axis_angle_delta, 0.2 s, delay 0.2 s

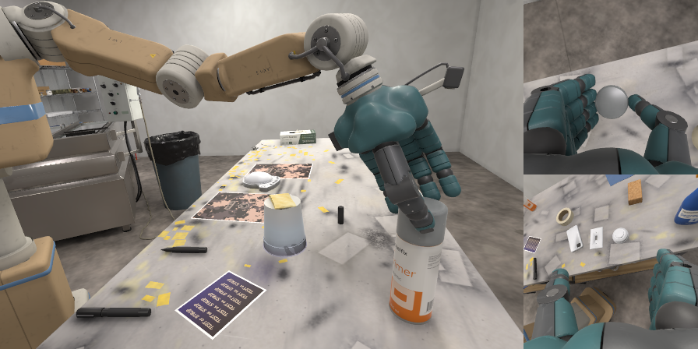R 651 -264 1158, 35 56 -75, 55 -77 -31, 156, tips 0 -96 181, 43 93 184, 14 93 184, -14 93 184, -43 93 184. L 695 658 1152, 39 25 -88, 53 -85 -1, 58, tips 0 46 179, 43 -38 184, 14 -38 184, -14 -38 184, -43 -38 184. Camera 916 263 1345, -82 47 -32, 52 85 -8

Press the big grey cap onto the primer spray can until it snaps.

right position: -0.1 0.1 0.1; rotation: -1.00 0.07 0.01 0.1
left position: -0.3 0.0 -0.9; rotation: -0.99 0.04 0.11 0.7; gripper: 6.4; thumb: 0.0 0.4 0.0; index: 0.0 -0.4 0.0; middle: 0.0 -0.4 0.0; ring: 0.0 -0.4 0.0; little: 0.0 -0.4 0.0
